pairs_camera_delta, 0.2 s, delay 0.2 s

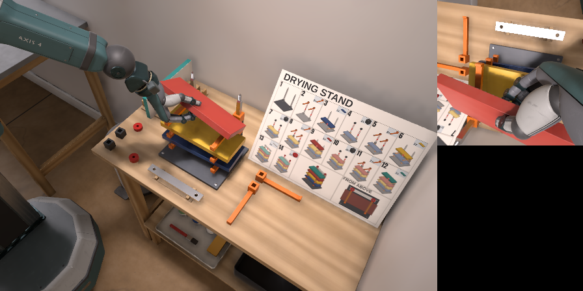R -62 -99 888, 90 -4 43, -27 73 62, 13, tips 14 32 124, 24 60 125, 6 60 126. Base. Camera 874, 1 -61 -79

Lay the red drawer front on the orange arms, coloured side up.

position x=+1 y=+1 z=+5 rotation rx=+0.1 ry=+0.0 rz=-0.3 grip=-13 thumb thumb_x=+5 thumb_y=+22 thumb_z=-8 index index_x=-2 index_y=-13 index_z=-5 middle middle_x=-1 middle_y=-13 middle_z=-6 | base forward=+0 left=+0 turn_left=+0.0
